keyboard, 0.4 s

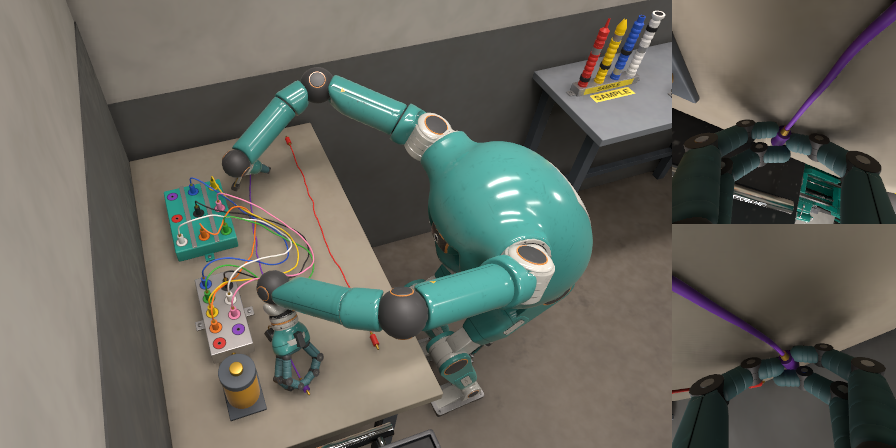R -244 1153 1224, 5 68 73, -93 -23 28, 0, tips 0 -8 128, 12 14 131, -12 -3 127. L -62 1154 518, 28 75 -59, 72 25 65, 0, tips 0 11 129, 12 -13 131, -12 -1 126. Base. Camera 1162, 0 76 65, 100 0 0

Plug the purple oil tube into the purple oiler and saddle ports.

R> r23 s2 k2 j1 thumb 0 -1 2 L> a1 r22 w2 i1 j1 x1 thumb 0 -1 -1 index 0 1 -1 middle 0 3 -2
